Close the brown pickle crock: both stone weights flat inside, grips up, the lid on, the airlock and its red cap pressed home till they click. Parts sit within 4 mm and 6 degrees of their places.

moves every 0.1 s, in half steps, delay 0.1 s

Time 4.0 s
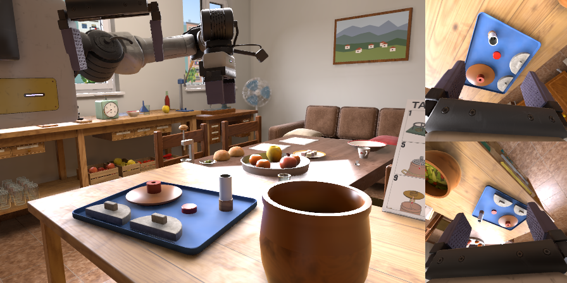C510 R470494362508599510401509488094e405471309 L507513445504600492468494405094e494468530

hold
R500498500
R500496500
R500490500e500490500 L500502500e500490500
R500486500e500484500 Le500482500
R500480500e500480500 Le500476500
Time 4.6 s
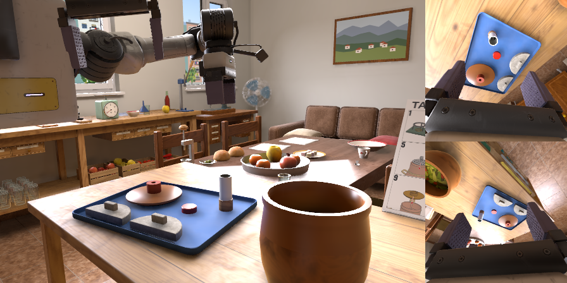C510 R470492362508599510401509488094e405469309 L507513445504600492468493405094e494466530

R500478500e500478500 Le500476500
R500472500e500472500 Le502474498
R500470500e500468500 Le502470498
R500466500e500464500 Le503468496
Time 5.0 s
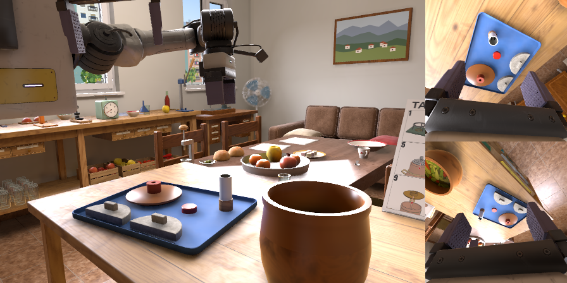C510 R470486362508599510401509488094e405463309 L507513445504600492468494405094e494461530

R500462500e500462500 Le505470497
R500458500e500458500 Le505468497
R500458500e500458500 Le507468495
R500458500e500458500 Le507470495
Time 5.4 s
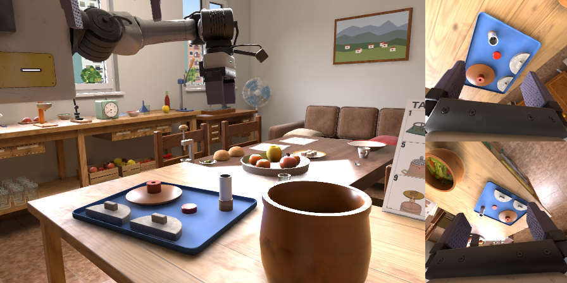C510 R470478362508599510401509488094e405454309 L507513445504600492468493405094e495454529

R500456500e500456500 Le507470495
R500456500e500456500 Le507472495
R500456500e500456500 Le507472493
R500456500e500456500 Le507474493
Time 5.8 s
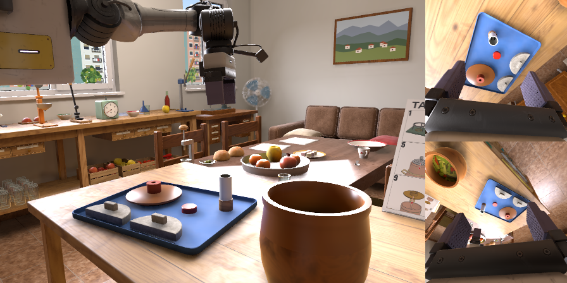C510 R470469362508599510401509488094e405445309 L507513445504600492468493405094e497448528

R500456500e500456500 Le507476495
R500458500e500458500 Le507478495
R500462500e500462500 Le507480493
R500466500e500464500 Le505482495
